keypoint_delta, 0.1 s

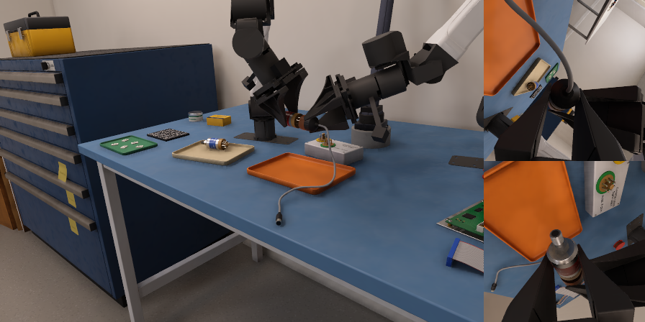R 89 185 806, 52 85 -13, 75 -38 55, 31. L 132 187 751, -93 33 17, -37 -88 -30, 31. Camera 308, -2 33 95, 100 7 0

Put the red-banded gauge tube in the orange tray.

R500500499508496506493504495 L500500501503508504495490497
